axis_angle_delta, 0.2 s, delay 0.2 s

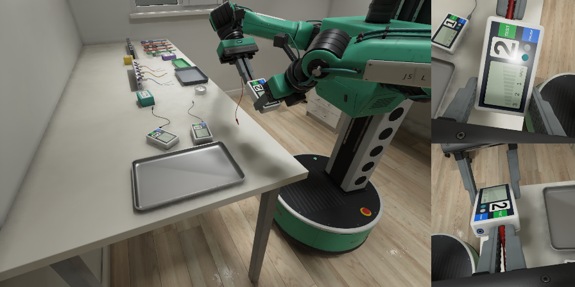R 537 99 204, -16 72 -68, 97 23 0, 7. L 509 182 164, 15 -65 -74, -97 -23 0, 59. Camera 776 681 430, -18 -78 -59, -97 24 -2

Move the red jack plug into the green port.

right position: 0.0 -0.1 0.1; rotation: -0.58 0.81 0.11 0.1; gripper: 2.2
left position: 0.0 0.1 0.0; rotation: -0.07 0.30 0.95 0.2; gripper: 5.0
